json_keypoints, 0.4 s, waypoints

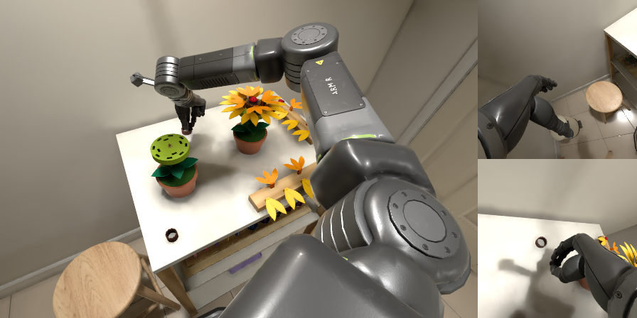R 565 -368 895, -6 11 -99, 52 -85 -12, 9, tips 15 35 123, 24 59 125, 6 60 124, -10 43 56, -22 42 51. L 416 260 1095, 0 -1 -100, -99 17 0, 96, tips 15 12 123, 21 -106 124, 4 -106 125, -13 -107 122, -28 -104 102. Base. Head -47 46. Camera 74 -59 1365, 44 -51 -75, -73 -69 4
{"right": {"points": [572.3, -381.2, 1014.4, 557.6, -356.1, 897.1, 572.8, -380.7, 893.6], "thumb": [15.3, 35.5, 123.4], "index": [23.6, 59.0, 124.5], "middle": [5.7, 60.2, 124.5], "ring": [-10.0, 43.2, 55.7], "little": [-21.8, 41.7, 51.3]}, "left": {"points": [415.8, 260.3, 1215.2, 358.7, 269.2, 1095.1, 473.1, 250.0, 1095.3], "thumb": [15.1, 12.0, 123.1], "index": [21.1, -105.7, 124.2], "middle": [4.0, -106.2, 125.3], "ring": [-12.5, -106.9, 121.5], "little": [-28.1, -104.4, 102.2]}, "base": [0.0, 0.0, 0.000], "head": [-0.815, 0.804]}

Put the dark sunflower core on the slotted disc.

{"right": {"points": [531.3, -331.6, 1097.1, 518.6, -310.3, 979.3, 528.9, -327.2, 976.8], "thumb": [15.3, 44.8, 120.4], "index": [22.5, 55.1, 123.5], "middle": [5.5, 54.5, 121.8], "ring": [-10.1, 43.5, 55.4], "little": [-21.3, 41.3, 51.7]}, "left": {"points": [415.5, 260.4, 1215.3, 358.5, 269.3, 1095.1, 472.8, 250.0, 1095.4]}, "head": [-0.814, 0.804]}
